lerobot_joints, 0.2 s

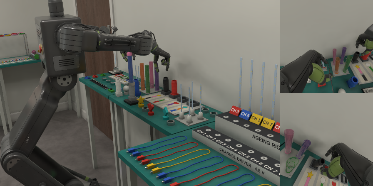R joints 78 -6 -87 62 42 -73 70, 581 124 903, 1 0 -100, 100 7 1, 27, tips 16 19 124, 16 76 125, 7 44 68, -10 41 60, -22 40 54. L joints 53 86 -64 120 61 -38 74, 462 320 945, 15 -47 -87, -95 -31 0, 21, tips 15 -21 124, 15 -72 125, 6 -43 74, -9 -40 66, -21 -39 60. Torso joints 415. Base. Camera -183 -1518 1352, 34 89 -31, 93 -37 -6
{"right_j1.pos": 78.2, "right_j2.pos": -6.3, "right_j3.pos": -86.7, "right_j4.pos": 61.9, "right_j5.pos": 42.5, "right_j6.pos": -73.3, "right_j7.pos": 70.1, "right_grip.pos": 28, "right_thumb_x.pos": 15.6, "right_thumb_y.pos": 18.7, "right_thumb_z.pos": 123.9, "right_index_x.pos": 15.6, "right_index_y.pos": 75.9, "right_index_z.pos": 125.5, "right_middle_x.pos": 6.5, "right_middle_y.pos": 44.5, "right_middle_z.pos": 68.4, "right_ring_x.pos": -9.7, "right_ring_y.pos": 41.0, "right_ring_z.pos": 60.2, "right_little_x.pos": -22.0, "right_little_y.pos": 40.0, "right_little_z.pos": 54.4, "left_j1.pos": 52.7, "left_j2.pos": 86.3, "left_j3.pos": -64.4, "left_j4.pos": 120.1, "left_j5.pos": 60.5, "left_j6.pos": -38.3, "left_j7.pos": 73.6, "left_grip.pos": 22, "left_thumb_x.pos": 15.3, "left_thumb_y.pos": -21.4, "left_thumb_z.pos": 124.3, "left_index_x.pos": 15.3, "left_index_y.pos": -72.4, "left_index_z.pos": 125.2, "left_middle_x.pos": 6.4, "left_middle_y.pos": -43.4, "left_middle_z.pos": 73.7, "left_ring_x.pos": -9.5, "left_ring_y.pos": -40.2, "left_ring_z.pos": 66.2, "left_little_x.pos": -20.9, "left_little_y.pos": -38.7, "left_little_z.pos": 59.8, "t1.pos": 415.0, "forward.pos": 0.0, "left.pos": 0.0, "turn_left.pos": 0.0}

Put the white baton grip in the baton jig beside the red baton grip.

{"right_j1.pos": 81.5, "right_j2.pos": -5.6, "right_j3.pos": -85.8, "right_j4.pos": 71.9, "right_j5.pos": 45.4, "right_j6.pos": -77.4, "right_j7.pos": 69.6, "right_grip.pos": 28, "right_thumb_x.pos": 15.7, "right_thumb_y.pos": 17.9, "right_thumb_z.pos": 123.9, "right_index_x.pos": 14.6, "right_index_y.pos": 76.1, "right_index_z.pos": 125.5, "right_middle_x.pos": 6.5, "right_middle_y.pos": 44.4, "right_middle_z.pos": 72.7, "right_ring_x.pos": -9.7, "right_ring_y.pos": 40.0, "right_ring_z.pos": 65.2, "right_little_x.pos": -21.0, "right_little_y.pos": 39.5, "right_little_z.pos": 58.4, "left_j1.pos": 52.4, "left_j2.pos": 86.8, "left_j3.pos": -64.6, "left_j4.pos": 119.9, "left_j5.pos": 61.4, "left_j6.pos": -37.3, "left_j7.pos": 72.8, "left_grip.pos": 22, "left_thumb_x.pos": 15.3, "left_thumb_y.pos": -21.5, "left_thumb_z.pos": 124.3, "left_index_x.pos": 15.3, "left_index_y.pos": -72.0, "left_index_z.pos": 125.2, "left_middle_x.pos": 6.4, "left_middle_y.pos": -43.9, "left_middle_z.pos": 73.5, "left_ring_x.pos": -9.5, "left_ring_y.pos": -40.3, "left_ring_z.pos": 66.2, "left_little_x.pos": -20.7, "left_little_y.pos": -38.6, "left_little_z.pos": 59.8, "t1.pos": 415.1, "forward.pos": 0.0, "left.pos": -0.1, "turn_left.pos": 0.0}
